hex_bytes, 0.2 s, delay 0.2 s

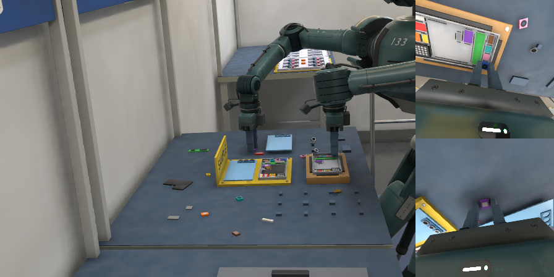R 98 578 1805, 0 100 0, 39 0 92, 27. L 330 550 1624, -1 100 0, 16 0 99, 14. Base. Camera 592, -2 29 96, 100 9 0

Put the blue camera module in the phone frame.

80280580180780B7FFDC1800800800800800800BC0800800800
